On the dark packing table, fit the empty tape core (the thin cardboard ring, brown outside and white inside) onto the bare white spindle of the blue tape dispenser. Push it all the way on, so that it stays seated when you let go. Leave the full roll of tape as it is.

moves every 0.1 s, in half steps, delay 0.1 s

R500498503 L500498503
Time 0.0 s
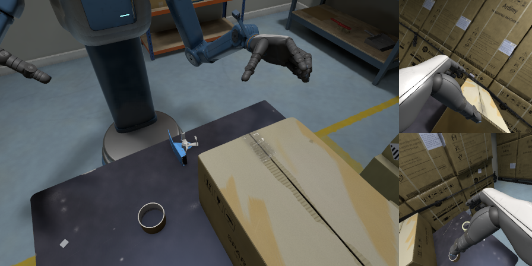C548 R404580347573559466460497409136t521485675i530648677m506649678r482650673l460647646e295627406 L554604404478517404410534527136t521515675i530352677m506351678r482350673l460353646e497670549

hold
Li501500500m501500500r500515502l500503502
Li503500500m502500500r501559491l502531509
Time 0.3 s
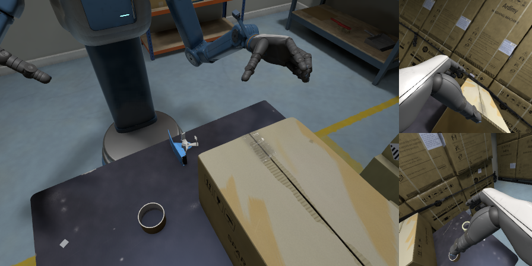C548 R404580347573559466460497409136t521485675i530648677m506649678r482650673l460647646e295627406 L554604404478517404410534527136t521515675i530352677m506351678r482354673l460354646e497670549

Li503500500m503500500r502584458l509576494
Lr503570425l510586454
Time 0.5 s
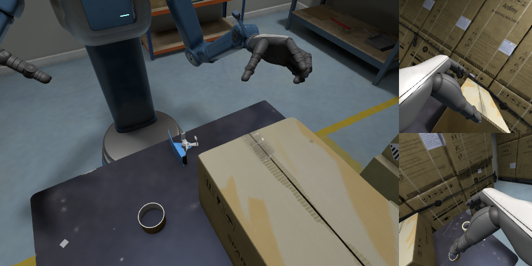C548 R404580347573559466460497409136t521485675i530648677m506649678r482650673l460647646e295627406 L554604404478517404410534527136t521515675i532352677m507351678r483392670l462374654e497670549

Lr502532435l506554436
Ll501514452
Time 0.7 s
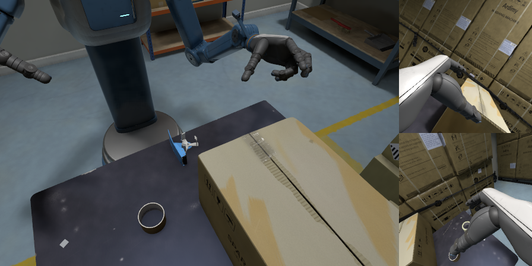C548 R404580347573559466460497409136t521485675i530648677m506649678r482650673l460647646e295628406 L554604404478517404410534527136t521516675i533352677m509351678r485443604l470447608e497670549

Li501500500r501500492l500499478
Li501502501r501500497l501499493
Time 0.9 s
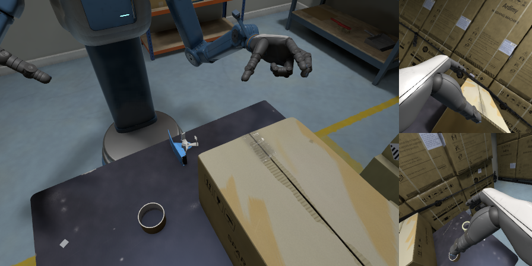C548 R404580347573559466460497409136t521485675i530648677m506649678r482650673l460647646e295627406 L554604404478517404410534527136t521516675i533352677m509351678r485443596l469445590e497670549

L486500499503500500500t500496501i500507501m500504500l501500495
L462502494506500500500t500493502i500510501m500507500
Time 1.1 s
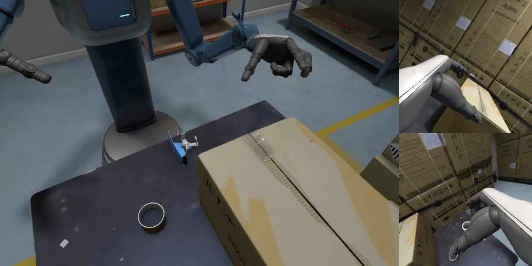C548 R404580347573559466460497409136t521485675i530648677m506649678r482650673l460647646e295628406 L554604404478518404410534527136t521516675i534353677m509351678r486443595l470445587e497670549

L431506487510502499500t500491501i500511500m500510500
L406510484514502501500t500490500i500504499m500511500e465510480
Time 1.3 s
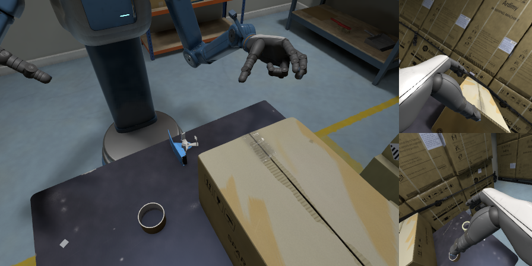C548 R404580347573559466460497409136t521485675i530648677m506649678r482650673l460647646e295627406 L547605402478521405410533528127t522509677i534363678m509358678r486443594l470445585e492672546

L395514480517502501500t500491500i500504500m500505500e481506488
L393516479520504501500t500497500m500505500e496502490
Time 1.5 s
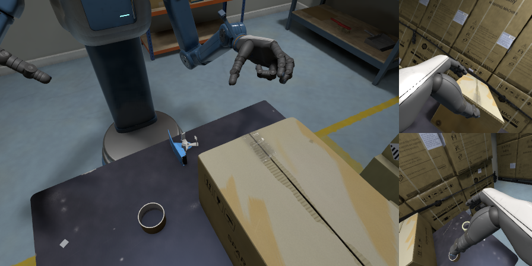C548 R404580347573559466460497409136t521485675i530648677m506649678r482650673l460647646e295627406 L539607401478525406410531530118t522504677i534364678m509363678r486443594l470445585e490672546

L395516475520504501500t500499500m500501500e512498489
L396518473520504501500t500494501i500504500m500504500r500499498l501499498e519496482
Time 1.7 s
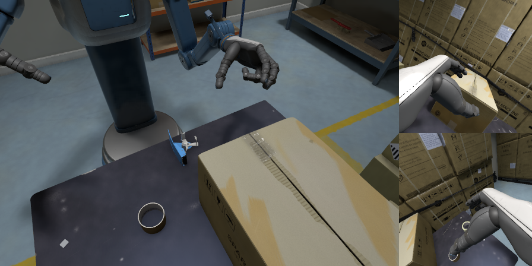C548 R404580347573559466460497409136t521485675i530648677m506649678r482650673l460647646e295627406 L526609397477533408410528533114t522502677i534366678m509365678r486443594l470445585e488673544

L396520470518504499500t500499500i500501500m500501500r500499500l500499500e525496474
L398522466517506501500t500496500i500502500m500503500r500500499e516498461
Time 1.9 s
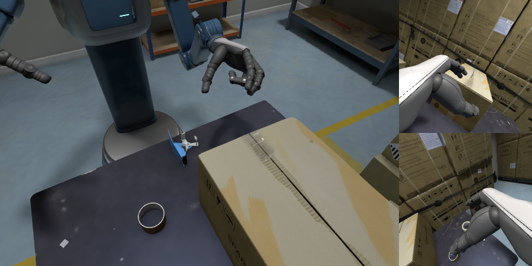C548 R404580347573559466460497409136t521485675i530648677m506649678r482650673l460647646e295627406 L518611395477537410410526534110t522499677i533368678m509367678r486443593l470444584e488673543

L401524464518506502500t500502499i500498500m501500500r499500501l500500501e522496453
L403526459520506501500e535492443
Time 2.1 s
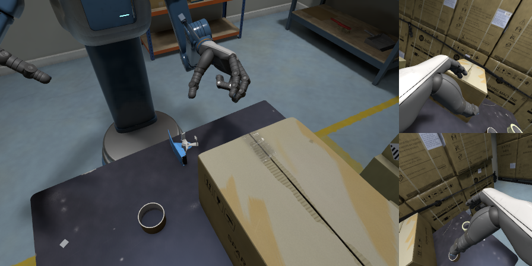C548 R404580347573559466460497409136t521485675i530648677m506649678r482650673l460647646e295628406 L508614391476542413410524536108t522498677i533368678m509368678r486443593l469444585e488673540

L407530455520506501500m500499500e529490435
L408532451520506501500e528488428
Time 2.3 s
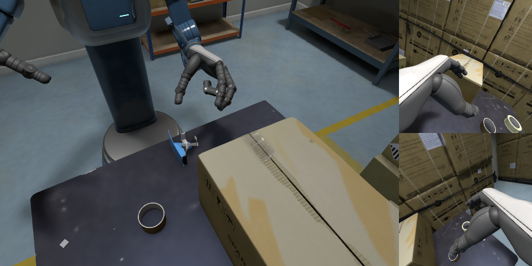C548 R404580347573559466460497409136t521485675i530648677m506649678r482650673l460647646e295627406 L495618386475549417410520539112t522500676i533367678m509367678r486443594l470444585e491672531

L412536446520504501500e530484420
L419538442518504499500e539478415
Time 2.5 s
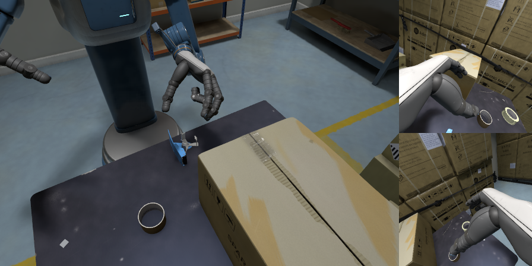C548 R404580347573559466460497409136t521485675i530648677m506649678r482650673l460647646e295627406 L488621381474553419410518541112t522500676i533367678m509367678r486443594l469444585e492672528

L427544436520504501500e544474413
L435548432520506501500e542468410
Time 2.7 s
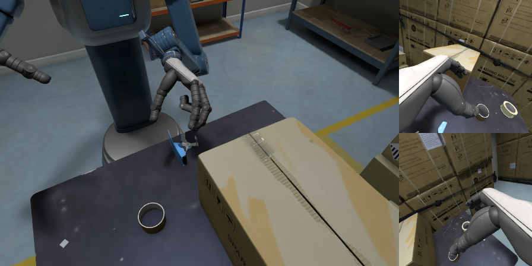C548 R404580347573559466460497409136t521485675i530648677m506649678r482650673l460647646e295627406 L478627373473559424411514543112t522500676i533367678m509367678r486443594l469444585e497668515

L442552428518506502500e542464410
L451556426518504502500e545458410
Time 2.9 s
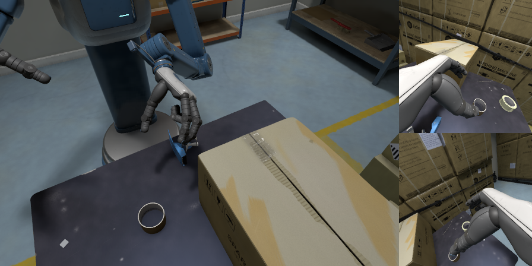C548 R404580347573559466460497409136t521485675i530648677m506649678r482650673l460647646e295627406 L474632368472563427411512544112t522500676i533367678m509367678r486443594l469444585e499667511

L463562425520504501500e533458415
L470568424520504501500e530456420
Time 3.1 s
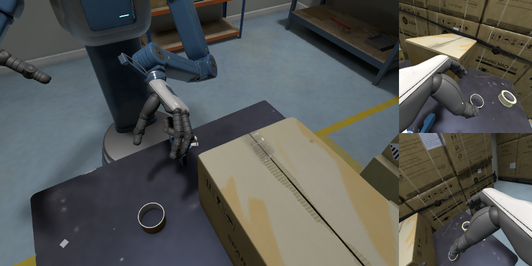C548 R404580347573559466460497409136t521485675i530648677m506649678r482650673l460647646e295628405 L469638360472567431411509545112t522500676i533367678m509367678r486443594l469444585e503663502

L479568433518504502500e522462433
L488562446515502502500e508474449
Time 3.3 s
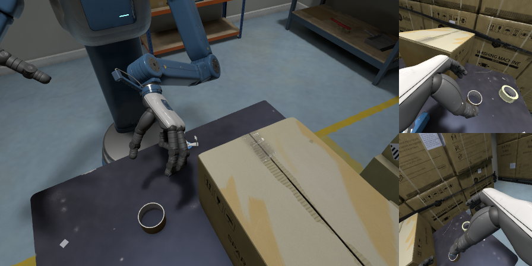C548 R404580347573559466460497409136t521485675i530648677m506649678r482650673l460647646e295627406 L465648351471572438412505547112t522500676i533367678m509367678r486443594l469444585e507657491

L493550463511502503500e493488469
L494538476507502502500
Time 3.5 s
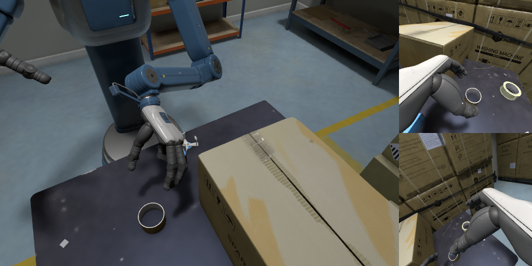C548 R404580347573559466460497409136t521485675i530648677m506649678r482650673l460647646e295627405 L464654346470575441412502547112t522500676i533367678m509367678r486443594l469444585e506656487

L498524489504502502500
L499510496
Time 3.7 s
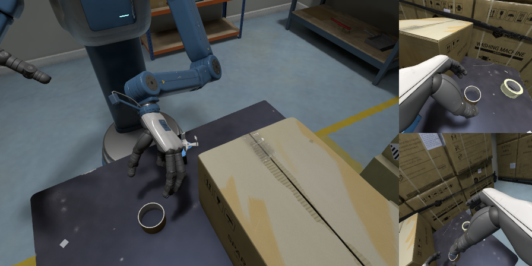C548 R404580347573559466460497409136t521485675i530648677m506649678r482650673l460647646e295627405 L464657345469576443412501548112t522500676i533367678m509367678r486443594l469444585e505656487

L500502500500500500500
hold
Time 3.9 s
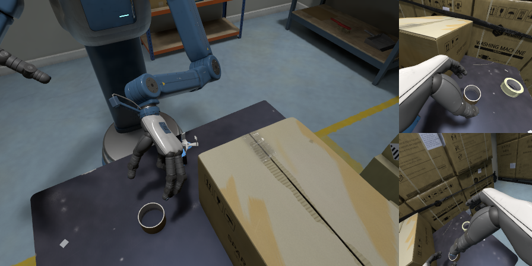C548 R404580347573559466460497409136t521485675i530648677m506649678r482650673l460647646e295627405 L464657344469576443412500548112t522500676i533367678m509367678r486443594l469444585e505656487

hold
hold
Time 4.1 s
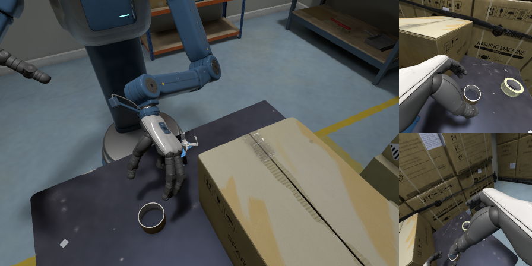C548 R404580347573559466460497409136t521485675i530648677m506649678r482650673l460647646e295627406 L464658344469576443412501548112t522500676i533367678m509367678r486443594l469444585e505656486

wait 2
L503496506
L503494506
hold
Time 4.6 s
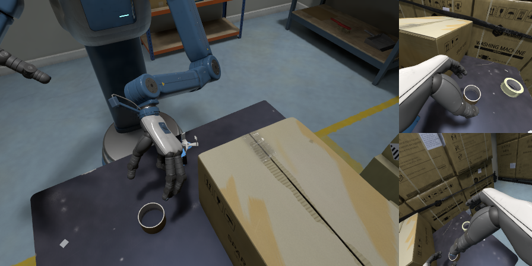C548 R404580347573559466460497409136t521485675i530648677m506649678r482650673l460647646e295627405 L464657345469576443412501548112t522500676i533367678m509367678r486443594l469444585e505656487

hold
hold
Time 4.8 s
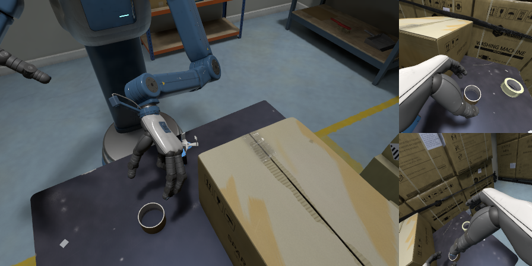C548 R404580347573559466460497409136t521485675i530648677m506649678r482650673l460647646e295627405 L464657345469576443412501548112t522500676i533367678m509367678r486443594l469444585e505656487

L500512489
L501528475
